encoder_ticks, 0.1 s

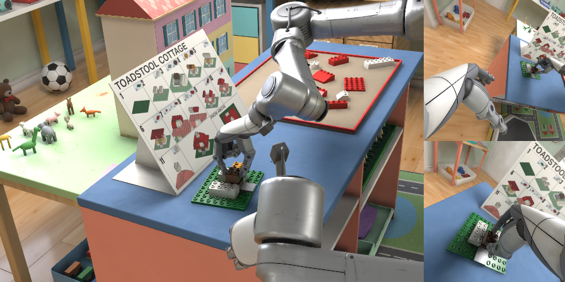R joints 75 43 -83 117 44 -98 120, 638 -100 52, 2 -1 -100, 88 -48 3, 13, tips 15 30 133, 19 71 135, 7 48 68, -11 47 60. L joints 51 69 -41 75 -62 81 -157, 602 298 177, -53 -63 -57, -83 25 50, 104, tips 9 10 133, 25 -112 135, 6 -113 135, -11 -113 131. Torso joints 588. Base. Camera 719 974 716, -3 -88 -48, -100 7 -7
2903,2541,1099,3381,2552,938,3410,13,15,30,133,19,71,135,7,48,68,-11,47,60,2632,2831,1583,2900,1345,2975,266,104,9,10,133,25,-112,135,6,-113,135,-11,-113,131,588,0,0,2048

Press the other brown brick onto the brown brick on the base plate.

2894,2535,1091,3371,2541,946,3411,0,19,59,123,22,41,123,7,48,69,-11,47,60,2634,2828,1581,2895,1345,2976,265,104,9,10,133,25,-112,135,6,-113,135,-11,-113,131,587,0,0,2048
